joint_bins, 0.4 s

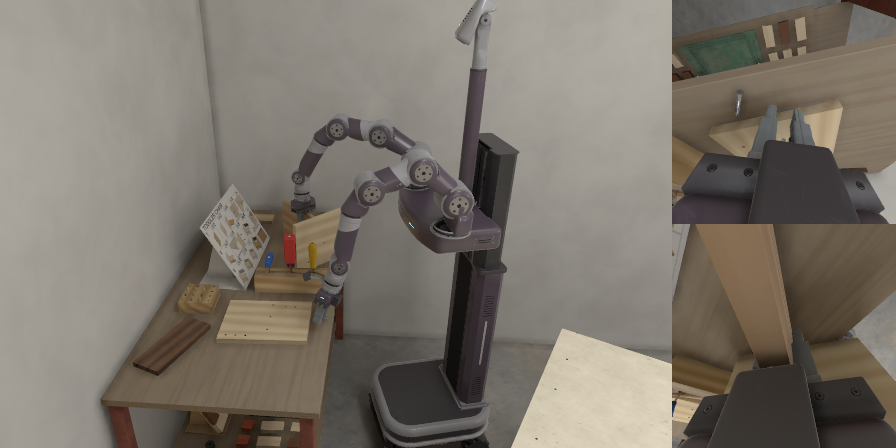R joints 26 58 15 77 4 33 30, 472 -382 885, -3 5 -100, -86 -50 0, 22. L joints -4 47 53 68 -7 -6 155, 489 158 809, 31 -3 -95, 56 81 15, 20. Torso joints 808. Base. Camera 681 1608 1908, -15 -88 -45, -99 17 0

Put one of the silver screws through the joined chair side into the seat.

128 128 128 128 128 128 128 0 165 147 144 139 21 1 189 55 128 128 128 128
